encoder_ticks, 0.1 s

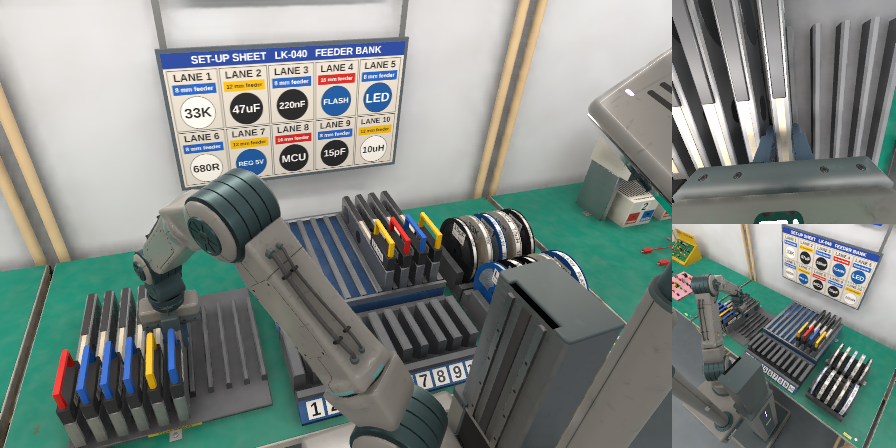R joints 48 37 -11 101 10 42 29, 355 -432 37, 1 0 -100, -100 5 -1, 22. Torso joints 493. Base. Camera 283 298 827, -30 -76 -58, -94 35 3
2589,2474,1922,3196,2164,2528,2380,22,493,0,0,2048

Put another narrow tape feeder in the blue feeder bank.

2587,2463,1920,3196,2163,2538,2382,0,493,0,0,2048
